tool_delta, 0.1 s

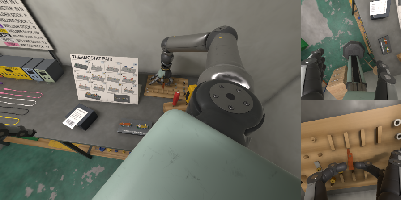R 98 648 649, -1 100 0, -98 -1 22, 16, tips 0 -18 129, 23 100 132, 0 16 131, -23 102 129. L -335 272 54, 0 100 0, 62 0 79, 126, tips 0 76 145, 23 -74 147, 0 -74 147, -23 -74 147. Base. Head -52 52. Camera 674, 0 79 61, 100 0 0

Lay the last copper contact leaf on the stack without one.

R499499503500500501499t500500499i500504496m500500500r500499500 L500500500500500500500 B500500500
